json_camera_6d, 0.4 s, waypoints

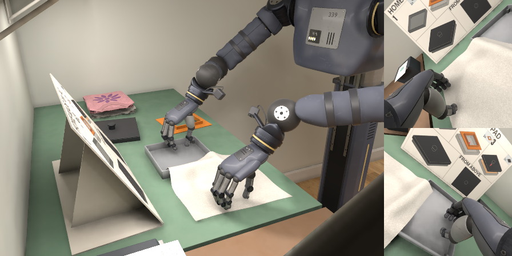R -35 48 1022, 2 92 40, -90 19 -39, 25, tips 15 27 125, 21 67 125, 4 67 126, -12 68 122, -28 70 109. L 99 160 785, 2 92 40, 95 -14 27, 45, tips 15 -17 124, 21 -77 126, 4 -77 126, -12 -77 122, -27 -80 109. Camera 483, -2 -92 -40
{"right": {"position": [-0.035, 0.048, 1.022], "rotation": [0.431, 0.348, -0.832, -0.902, 0.192, -0.387], "gripper": 0.025, "thumb": [0.015, 0.027, 0.125], "index": [0.021, 0.067, 0.125], "middle": [0.004, 0.067, 0.126], "ring": [-0.012, 0.068, 0.122], "little": [-0.028, 0.070, 0.109]}, "left": {"position": [0.099, 0.160, 0.785], "rotation": [-0.308, -0.377, 0.874, 0.951, -0.141, 0.274], "gripper": 0.045, "thumb": [0.015, -0.017, 0.124], "index": [0.021, -0.077, 0.126], "middle": [0.004, -0.077, 0.126], "ring": [-0.012, -0.077, 0.122], "little": [-0.027, -0.080, 0.109]}}

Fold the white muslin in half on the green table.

{"right": {"position": [-0.035, 0.057, 1.025], "rotation": [0.438, 0.354, -0.826, -0.899, 0.196, -0.393], "gripper": 0.025, "thumb": [0.015, 0.027, 0.125], "index": [0.021, 0.067, 0.126], "middle": [0.004, 0.067, 0.126], "ring": [-0.012, 0.068, 0.122], "little": [-0.028, 0.069, 0.109]}, "left": {"position": [0.100, 0.171, 0.789], "rotation": [-0.315, -0.376, 0.871, 0.949, -0.143, 0.282], "gripper": 0.045, "thumb": [0.015, -0.018, 0.125], "index": [0.021, -0.077, 0.126], "middle": [0.004, -0.078, 0.125], "ring": [-0.012, -0.077, 0.122], "little": [-0.027, -0.080, 0.109]}}
